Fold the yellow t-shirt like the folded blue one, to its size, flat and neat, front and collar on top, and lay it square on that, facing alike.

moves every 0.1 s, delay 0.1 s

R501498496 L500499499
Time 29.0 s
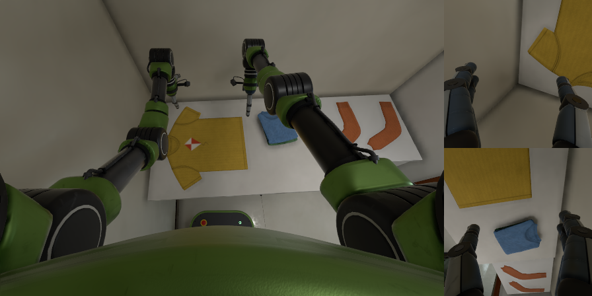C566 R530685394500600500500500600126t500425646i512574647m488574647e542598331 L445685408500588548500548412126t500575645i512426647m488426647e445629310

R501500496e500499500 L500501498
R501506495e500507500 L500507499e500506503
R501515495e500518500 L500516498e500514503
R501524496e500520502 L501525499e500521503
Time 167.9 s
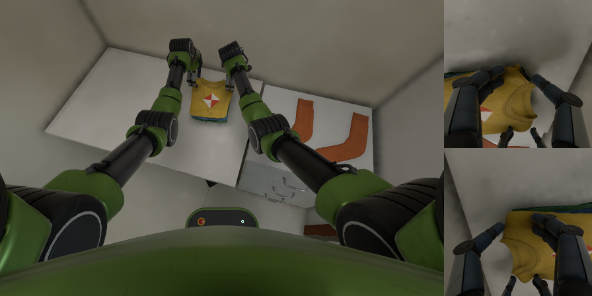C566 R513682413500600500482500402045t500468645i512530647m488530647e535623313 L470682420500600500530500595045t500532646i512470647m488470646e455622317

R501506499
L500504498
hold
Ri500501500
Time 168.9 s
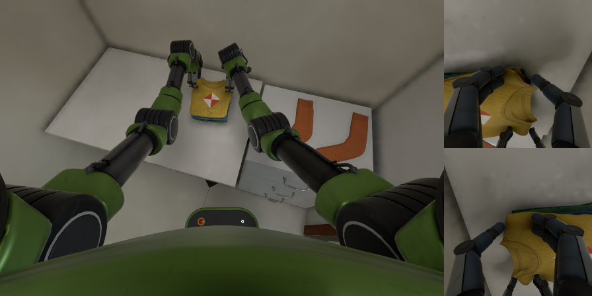C566 R506681416500600499482499402039t500472645i512528646m488528646e529621317 L464682423500600499529500596041t500529645i512472646m488471646e448619320

R500502496497500501500t500515495i500487497m500486497 L499502495t500496499i500503499m500503500
R500501496497500501500t500511497i500489498m500487498 L499502495499500501500t500497500i500503500m500502501
R500500496497500501500t500507499i500492499m500490499 L499501495t500496500i500504500m500503501
R500500496497500500500t500505499i500493499m500491499 L499501495t500497501i500503501m500503501
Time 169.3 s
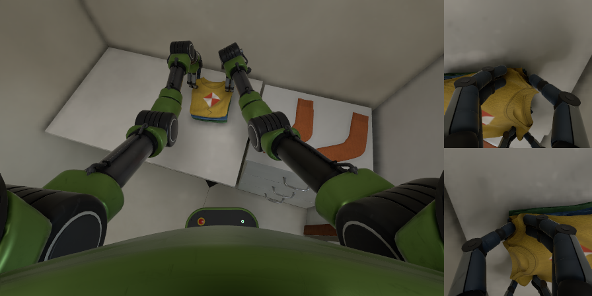C566 R512684412499600496482495402009t500489640i512514643m488517644e535622315 L470684420500600499529501596034t500526645i512475646m488474646e455622317

R500500496t500505499i500493499m500492498 L499501495t500496501i500504501m500503501
R500500496t500505499i500493499m500492498 L499501495t500496500i500504500m500503500
R500500495t500505499 L499501494t500495500i500505500m500504501
R500500495t500506498i500493498m500493498 L499501494t500494500i500505500
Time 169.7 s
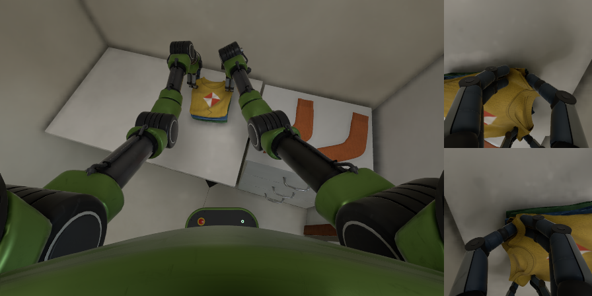C566 R512684411499600493482493402003t500491641i512511644m488512644e535622315 L470683418500600498529502596026t500522646i512479647m488478646e454623316

R500500495t500507498i500493498m500493499 L499501494t500495500i500505500m500503501
R500500495t500508497m500493498 L499502495t500495500i500505500m500504501
R500500495i500492497m500493498 L499502495t500494500i500505500m500504501
Rt500509497m500493498 Li500505500m500504501
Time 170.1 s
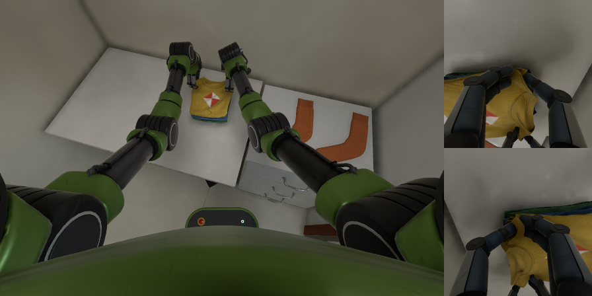C566 R512684410499600494482493402002t500491642i512510645m488510644e535623314 L469683417500600499529501596016t500516646i512484647m488483646e454625315

Lt500494500i500505500m500505500
Lt500494500i500506500m500505500
Ri500491497m500492497 Lt500494500i500506500m500506500
Rt500510496 L500502498t500493499i500506499
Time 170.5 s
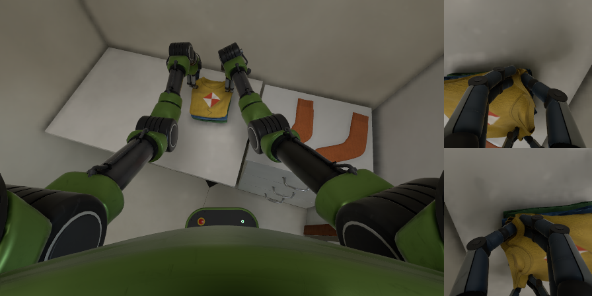C566 R512684410499600494482494402002t500491642i512510645m488510644e535623313 L469683417500600499529501596005t500510646i512490647m488487647e454625314

Lt500495499i500507499m500501499
Lt500498499i500508499m500500499
Ri500490496
Rm500491497 Lt500493497i500505497m500503499
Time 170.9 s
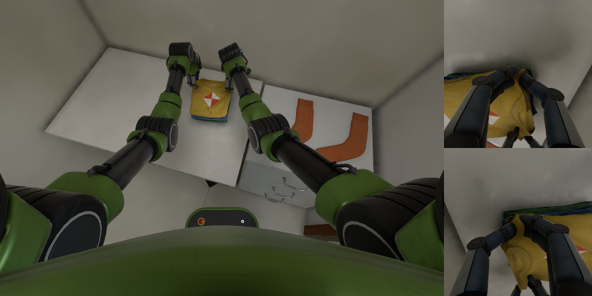C566 R512684410499600494482494402002t500491642i512510645m488510644e535623313 L469683417500600499529501596002t500509647i512493648m488488646e454625314

Lt500486494i500509495m500508498
Lt500481491i500513493m500512496
Lt500481490i500515493m500513495
hold
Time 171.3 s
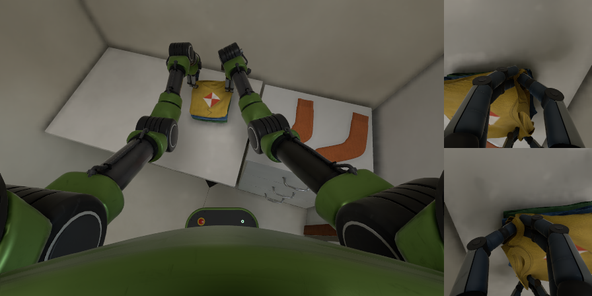C566 R512684410499600494482494402002t500491642i512510645m488510645e535623313 L469683417500600499529501596000t500506646i512493647m488491645e454625314

hold
R500496496501500500500 L500497497m500510496
R500491495502500500500 L500492495502501499500
R500485493503499499500 L500485494503501499500
R499480493505499499500 L500480493504501499500
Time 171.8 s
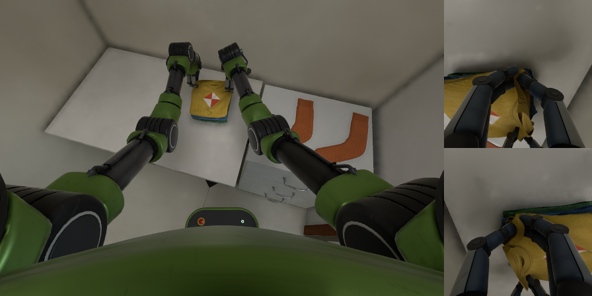C566 R512682409499600495482495402002t500491642i512510645m488510645e535625311 L469682416500600499530501595000t500506646i512493647m488492645e454627312

R499477492505499499500 L500477493504501499500
R499476493506499499500 L500477492504501498500
R500478493505499499500 L500479493504501498500
R500482494 L500482494503501499500
